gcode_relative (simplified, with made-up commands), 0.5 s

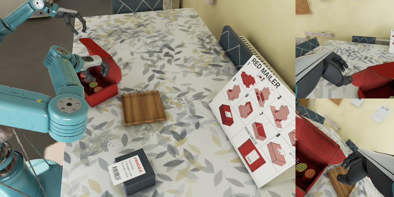R 497 -146 206, 21 9 -97, 98 -1 21, 28, tips 15 26 124, 21 69 125, 4 68 125. L 596 203 222, 8 -64 -76, -99 -12 0, 27, tips 15 -25 124, 21 -68 125, 4 -68 125. Base. Camera 197 -862 831, 43 55 -71, 78 -62 -1

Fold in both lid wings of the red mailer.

T1 G91 G1 X72.1 Y-22.4 Z19.1 A28.9 B7.7 C1.0 S27.9
T1 M100 (thumb) -0.1 -1.2 0.0
T1 M100 (index) -1.0 0.1 0.0
T2 G91 G1 X0.0 Y0.0 Z0.0 A0.0 B0.0 C0.0 S27.6
